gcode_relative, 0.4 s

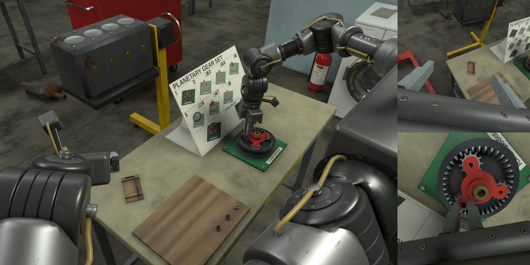R 535 -270 68, 0 0 -100, -85 53 0, 15. L 491 382 403, 72 -40 -56, -53 -84 -8, 110. Base. Camera 45 527 821, 53 -56 -64, -72 -69 1

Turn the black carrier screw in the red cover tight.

T1 G91 G1 X-0.2 Y0.1 Z0.3 A-0.2 B-0.4 C45.9 S14.8
